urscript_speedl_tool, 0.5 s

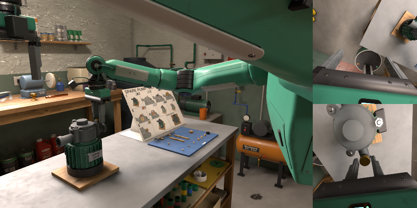R -228 241 848, 0 100 0, -73 0 69, 33. L -293 40 452, 0 100 0, 34 0 94, 110. Base. Camera 1265, 0 21 98, 100 1 0

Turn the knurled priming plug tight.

speedl(in_tool([0.000, -0.002, -0.001, 0.00, 0.00, -2.00]), a=5) # right
rq_move(178) # right
speedl(in_tool([0.000, 0.000, 0.000, 0.00, 0.00, 0.00]), a=5) # left
rq_move(0) # left
set_base([0.000, 0.000, 0.000])
